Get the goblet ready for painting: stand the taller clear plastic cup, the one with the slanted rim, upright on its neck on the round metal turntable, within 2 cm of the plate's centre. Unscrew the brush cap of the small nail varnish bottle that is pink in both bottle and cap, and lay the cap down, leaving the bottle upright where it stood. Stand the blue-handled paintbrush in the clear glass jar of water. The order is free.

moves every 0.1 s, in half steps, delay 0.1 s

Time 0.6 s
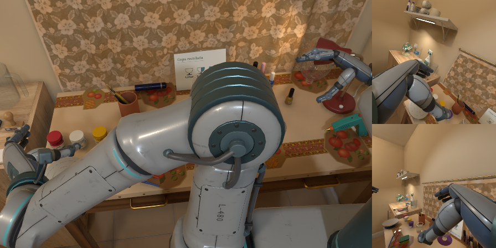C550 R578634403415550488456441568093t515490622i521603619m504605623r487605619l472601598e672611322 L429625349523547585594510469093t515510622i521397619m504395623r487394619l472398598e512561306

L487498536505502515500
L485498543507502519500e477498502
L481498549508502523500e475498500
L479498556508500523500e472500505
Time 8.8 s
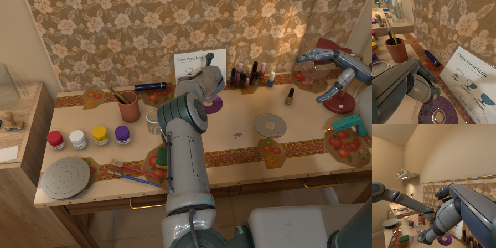C550 R578634403415550488456441568093t515490622i521603619m504605623r487605619l472601598e672611322 L503703471525575561597480484005t515462622i521437623m504447623r488448619l472445607e497625362

Lt500496498i500503499m500502499
Lt501491496i500506499m500503498
Lt501488495i500507499m500504498
Lt501490496i500505499
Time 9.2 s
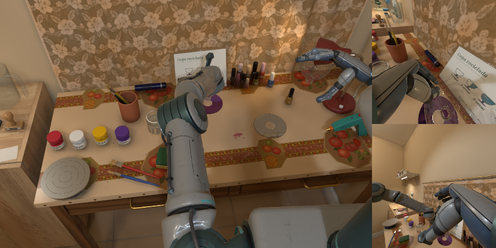C550 R578634403415550488456441568093t515490622i521603619m504605623r487605619l472601598e672611322 L503703471525575561597480484000t516459621i521441622m504448623r488448620l472446607e497625362

Lt500490496i500505498m501506497r500501500l500501500
Li500505499m501508497l500502500
Lr500501500
hold
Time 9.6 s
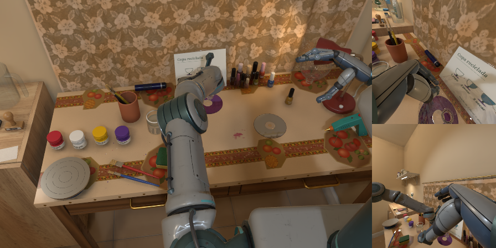C550 R578634403415550488456441568093t515490622i521603619m504605623r487605619l472601598e672611322 L503703471525575561597480484000t516458621i521442622m504448623r488449620l472447607e497625362

L500496500
L499484498
L499466496
L498446494
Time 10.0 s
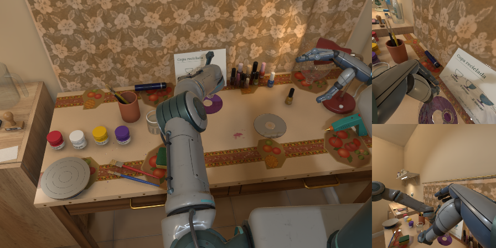C550 R578634403415550488456441568093t515490622i521603619m504605623r487605619l472601598e672611322 L503700470525575561597480484000t516458621i521443622m504448623r488449620l473448607e496624362

L498430494
L498424494
L497424492
L490428484500498500500
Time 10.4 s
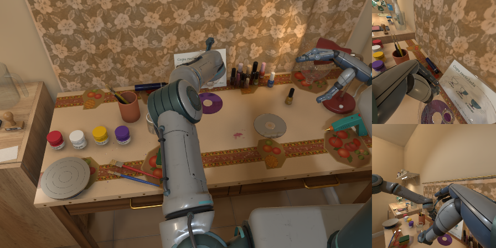C550 R578634403415550488456441568093t515490622i521603619m504605623r487605619l472601598e672611322 L503685469525575561597481484000t516458621i521443622m504448623r488449620l473448607e493614359

L476434474500494500500e481442475
L457450460500492500500e472440467
L439468445500488500500
L427486436497486499500
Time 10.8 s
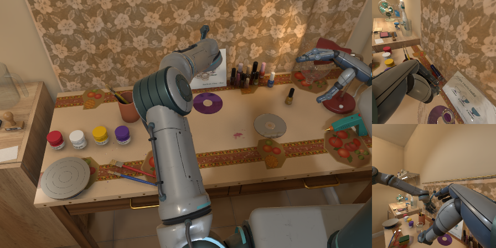C550 R578634403414550488456441568093t515490622i521603619m504605623r487605619l472601598e672611322 L496672462522575563597481489000t516458621i521443622m504448623r488449620l473448607e489601354

L421498432497486499500
L421502432500486500500
L421502432500484500500
L421500430498484501500t500491497m501508496
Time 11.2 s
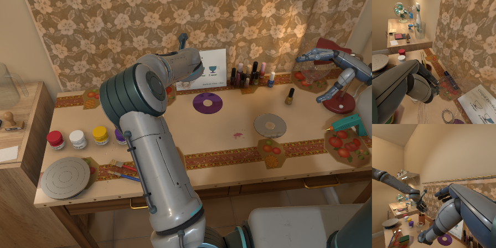C550 R578634403415550488456441568093t515490622i521603619m504605623r487605619l472601598e672611322 L479671447515575564598480499000t516458621i521443622m504448623r488449620l473448607e478592344

L421500430498484501500
L421502432500484500500
L421502432500484500500
L421500432498484501500
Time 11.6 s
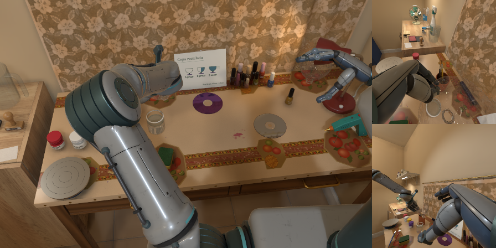C550 R578634403415550488456441568093t515490622i521603619m504605623r487605619l472601598e672611322 L461671432508575566597480511000t516459621i521443622m505448623r488449620l473448607e468586334

L424500433498484501500
L421500430500484500500
L421500430500484500500e474488448
L423502431498484501500
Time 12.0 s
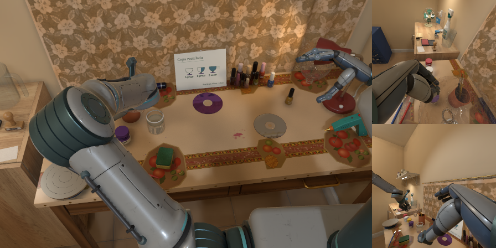C550 R578634403414550488456441568093t515490622i521603619m504605623r487605619l472601598e672611322 L444671417500575566595480522000t516459621i521443622m505448623r488449620l473448607e460584322

L423500431498484501500
L421500432500484500500
L421500432500484500500
L424502433500484500500e508480468
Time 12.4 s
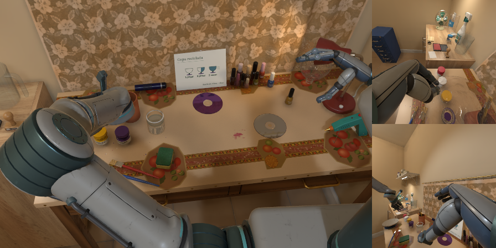C550 R578634403414550488456441568093t515490622i521603619m504605623r487605619l472601598e672611322 L426671402493575565592480533000t516459621i521443622m505448623r488449620l473448607e455582310

L424500433498484501500e531468485
L421496432499484503500e536468494
L423496431501484502500e531474498
L423500431500484500500i500503499m499509495e523480500
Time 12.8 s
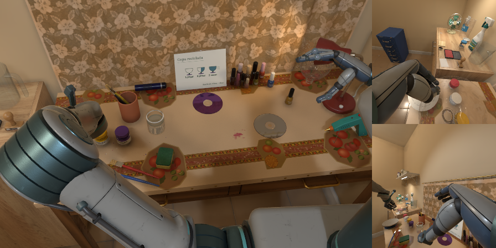C550 R578634403414550488456441568093t515490622i521603619m504605623r487605619l472601598e672611322 L409671387485575564588481544000t516459621i521443622m505448623r488449620l473448607e459577305

L421502432498486501500e520486508
L431510441498488501500e515494520
L443522450500488500500e512502534
L464538470500492500500e507512546
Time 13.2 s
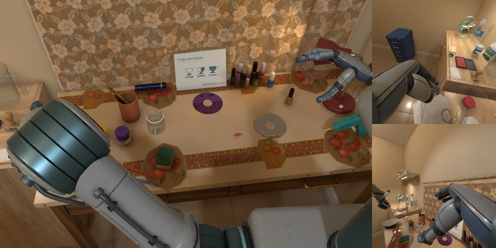C550 R578634403415550488456441568093t515490622i521603619m504605623r487605619l472601598e672611322 L393673373478575562583480553000t515459621i521443622m502450623r488449620l473448607e463574306

L483552487e501520551
L494550496e496520544
L499536498e491516524
L502518499
